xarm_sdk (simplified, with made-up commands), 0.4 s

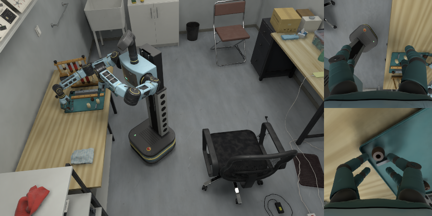R 580 -384 822, -4 8 -100, -90 -44 0, 38, tips 18 -27 132, 19 27 131, -19 27 131, -19 -27 131. L 349 36 1126, 0 0 -100, 81 -59 0, 112, tips 19 66 131, 19 -66 131, -19 -66 131, -19 66 131. Base. Camera 784 1250 2262, -41 -54 -74, -76 65 -5
right.set_servo_cartesian([580.0, -384.2, 822.4, 179.9, 5.0, -63.9])
right.set_gripper_position(286)
right.move_thumb(18.4, -26.8, 131.5)
right.move_index(18.6, 27.0, 130.9)
right.move_middle(-18.6, 26.8, 131.2)
right.move_ring(-18.6, -26.8, 130.8)
left.set_servo_cartesian([348.9, 36.4, 1126.1, 180.0, 0.1, 54.0])
left.set_gripper_position(850)
left.move_thumb(18.5, 66.1, 131.0)
left.move_index(18.6, -66.1, 131.0)
left.move_middle(-18.6, -66.1, 131.0)
left.move_ring(-18.6, 66.1, 131.0)
base.move(0.0, 0.0, 0.0)

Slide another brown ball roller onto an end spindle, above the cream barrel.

right.set_servo_cartesian([579.4, -384.2, 812.1, 180.1, 4.8, -63.9])
right.set_gripper_position(284)
right.move_thumb(18.4, -26.7, 131.5)
right.move_index(18.6, 26.8, 130.9)
right.move_middle(-18.6, 26.4, 130.5)
right.move_ring(-18.6, -26.7, 130.6)
left.set_servo_cartesian([348.7, 36.7, 1126.2, 180.0, 0.1, 54.0])
